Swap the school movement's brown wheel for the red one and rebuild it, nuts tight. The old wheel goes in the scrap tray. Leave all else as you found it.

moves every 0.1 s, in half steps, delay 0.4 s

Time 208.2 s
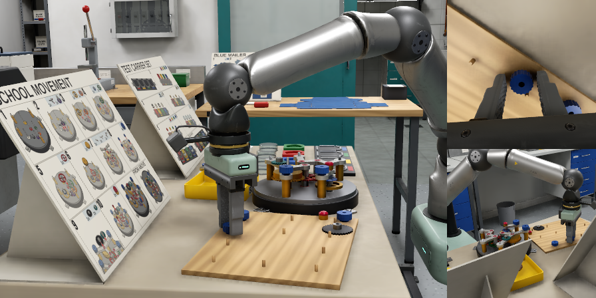C511 R501580491500600500460500592034e580503532

R500484500500496500500
R501466503500486500500
R506452519500454500500
R511448539500424500500
R519448564498412499500
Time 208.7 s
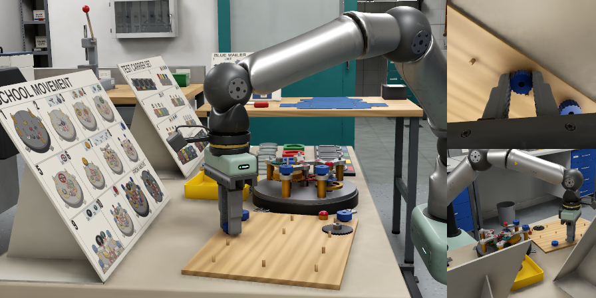C511 R501580491500600500460500592024e580503532

R526456581500414500500
R530464592500420500500e538444562
R531470592501426498500
R530476594503430499500
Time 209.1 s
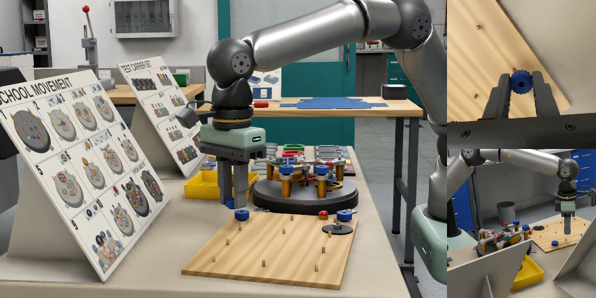C511 R503569497500600500426500568024e581498537

R529480596502432501500
R529484596500434500500
R530486599500432500500
R531490597501426498500
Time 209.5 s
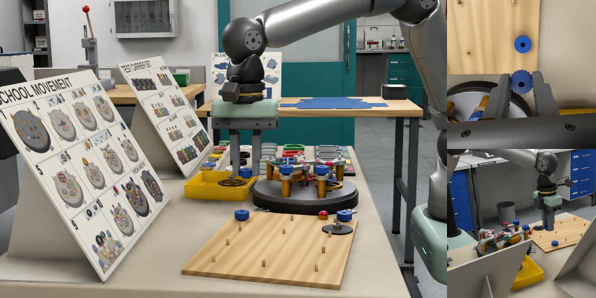C511 R509562517500600499401500514024e589485552

R530496594501422498500
R527502588500418500500
R524506575500416500500
R515512550502420501500
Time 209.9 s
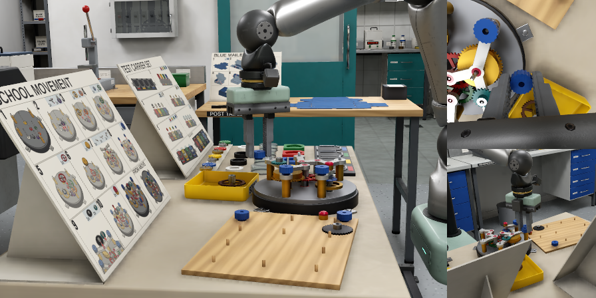C511 R516559539500600499407499462024e598477566

R507516526500432500500
R503510511500460500500
hold
hold
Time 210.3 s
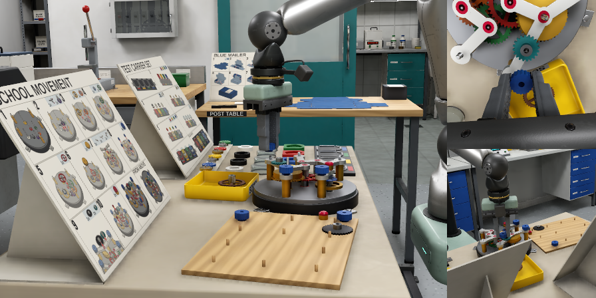C511 R521559557500600500447500415024e605473575

hold
R500506500
R501512498
R501512498
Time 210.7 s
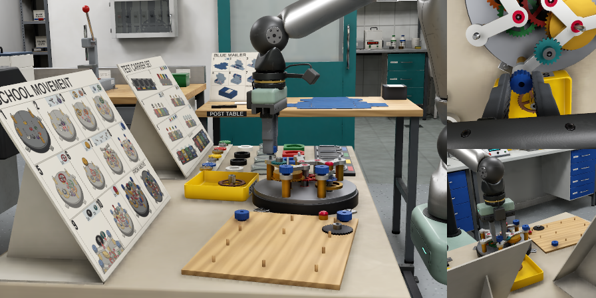C511 R522561559500600500469500405024e606473577

R500508500500508500500
R500504500500550500500
R500504500500594500500
R500504500500614500500
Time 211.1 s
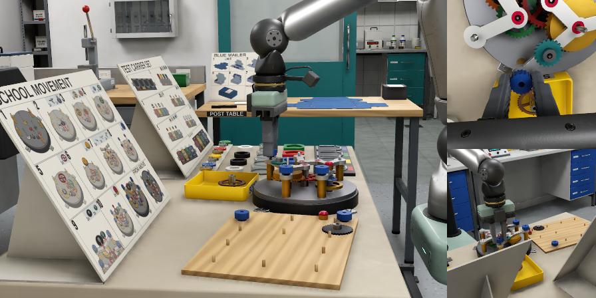C511 R522563559500600500469500405024e605473577

R500504500500618500500e503502486
R500502500500618500500
R500502500500618500500
R500502500500620500500
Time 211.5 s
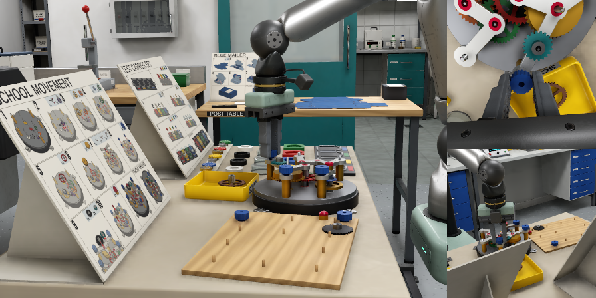C511 R522563559500600500429500430024e605473576

R500502500500618500500
R500502500500618500500
R500502500500618500500
R500502500500618500500
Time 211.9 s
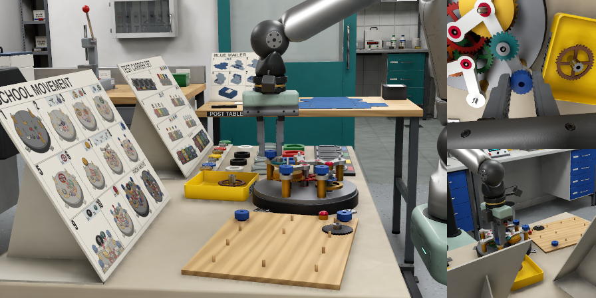C511 R522563559500600500400500501024e606473574

R500502500500618500500
R500502500500616500500
R500502500500616500500e501502485
R500502500500618500500
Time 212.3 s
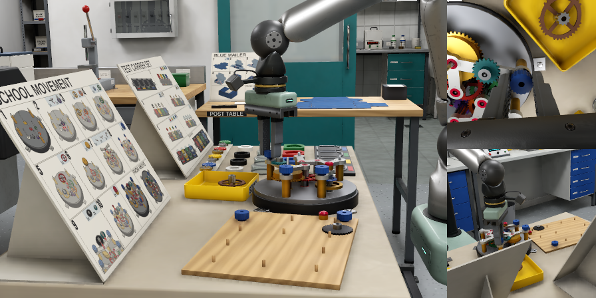C511 R522563559500600500448500586024e606473573

R500502500500618500500
R500502500500618500500
R500502500500618500500
R500502500500618500500
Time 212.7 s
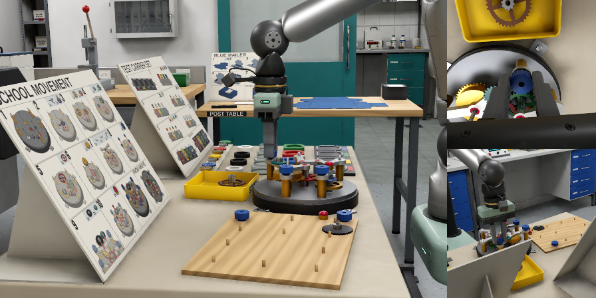C511 R522563559500600500534500594024e606474571

R500502500500618500500
R500502500500618500500e503502481
R500502500500616500500
R500502500500616500500
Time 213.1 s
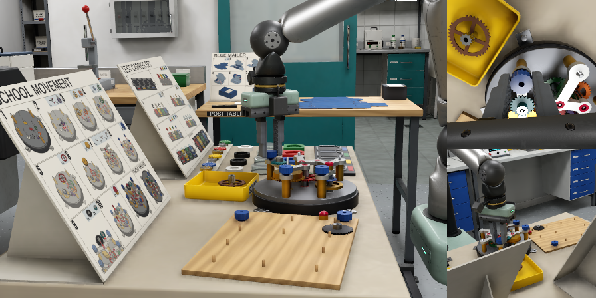C511 R522563559500600500595500531024e606474568

R500502500500610500500
R500502500500568500500
R500502500500524500500
hold
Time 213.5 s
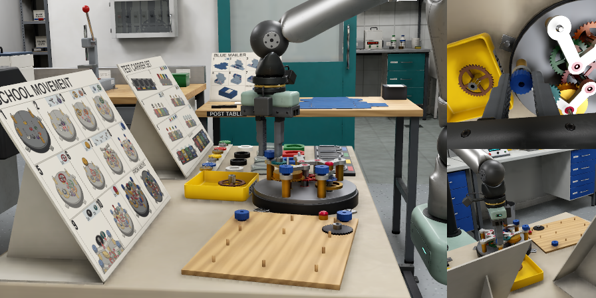C511 R522563559500600500584500446024e607474565

hold
R500502500500450500510
R500502500500400500500
R500500500500382500500
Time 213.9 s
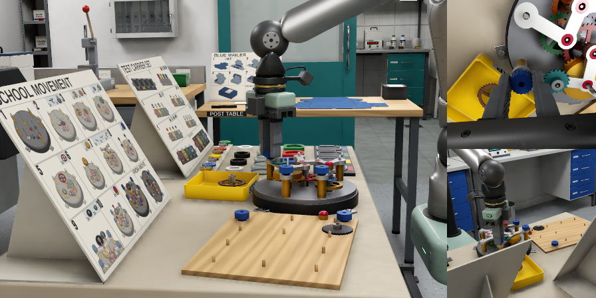C511 R522563559500600500554500416024e607475563

R500498500500382500500
R500500500500382500500
R500500500500382500500e499498506
R500500500500382500500
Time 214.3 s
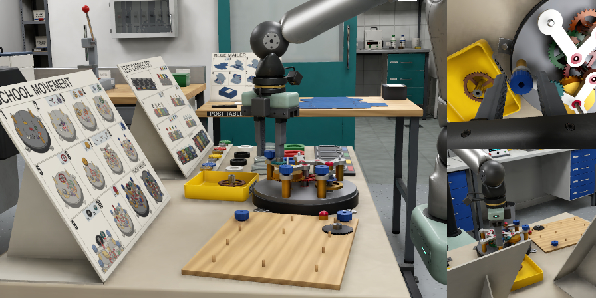C511 R522564559500600500587500451034e607474565

R500500500500384500500
R499500502500384500500
R500500500500382500500
R500500500500382500500
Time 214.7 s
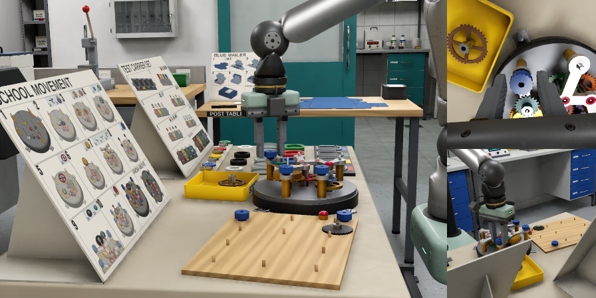C511 R522564559500600500592500538034e607474568

R500500500500382500500
R500500500500382500500
R500500500500384500500
R500500500500384500500
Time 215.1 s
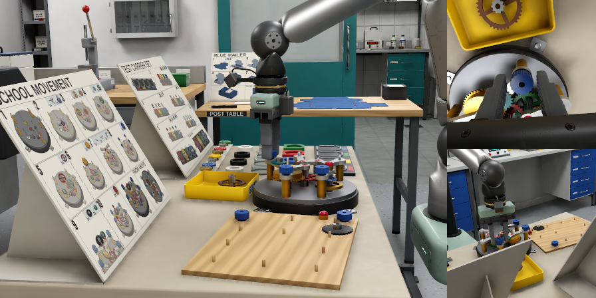C511 R522564559500600500528500596034e606473570

R500500500500382500500
R500500500500382500500
R500500500500384500500
R500500500500384500500e500500500
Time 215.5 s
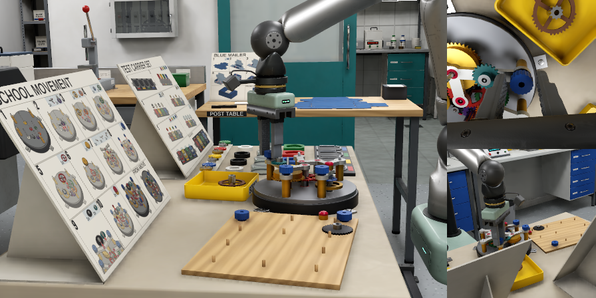C511 R522564559500600500442500582034e606473573

R500500500500382500500
R501500498500382500500
R499500502500382500500
R500500500499382502500
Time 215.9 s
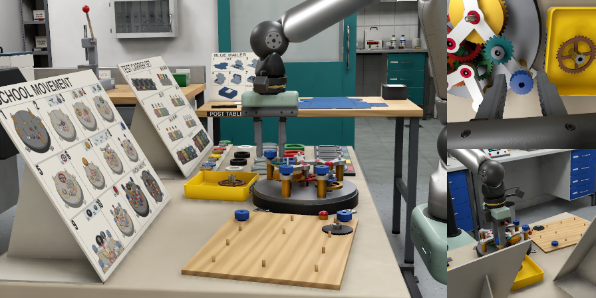C511 R522564559500600500400500506034e605473574

R500500500499400502466
R500500500500482500500
R500500500500570500500
R500500500500610500500
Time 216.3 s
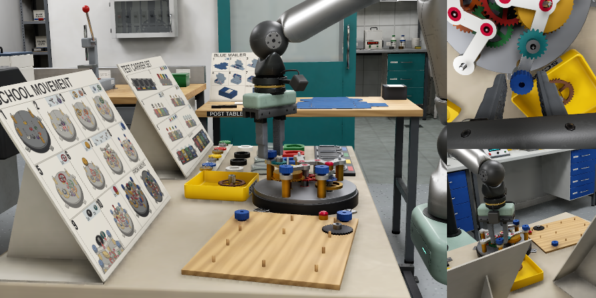C511 R522564559500600500434500425034e605473575

R500500500500618500500
R500500500500618500500
R500500500500618500500e502502487
R500500500501618498500
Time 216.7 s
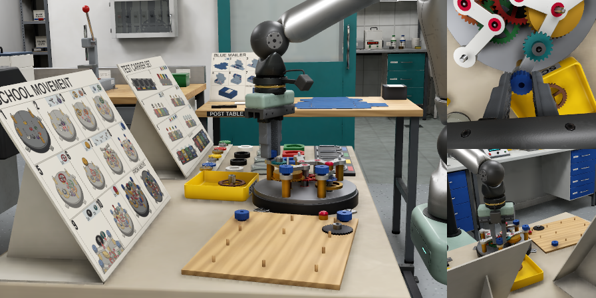C511 R522564559500600500429500430022e605473576

R500500500501618498500
R500500500500618500500
R500500500500616500500
R502500501500616500500
